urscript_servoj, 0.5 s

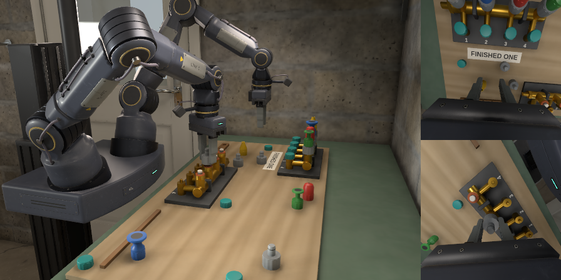R joints -1 51 51 105 -56 70 -158, 375 20 115, 0 0 -100, -85 52 0, 33. L joints 4 23 -11 95 -18 59 -5, 461 343 145, 0 0 -100, 1 -100 0, 37. Torso joints 511. Base. Camera 715 -909 447, -32 91 -27, 94 33 -3
servoj([-0.0224, 0.8837, 0.8882, 1.8383, -0.9716, 1.2219, -2.7661]) # right
rq_move(179) # right
servoj([0.0700, 0.4052, -0.1972, 1.6508, -0.3077, 1.0221, -0.0869]) # left
rq_move(169) # left
set_torso([0.511])
set_base([0.000, 0.000, 0.0000])

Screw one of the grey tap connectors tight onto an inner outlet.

servoj([-0.0262, 0.9092, 0.8639, 1.8482, -1.0007, 1.1918, -2.7503]) # right
rq_move(201) # right
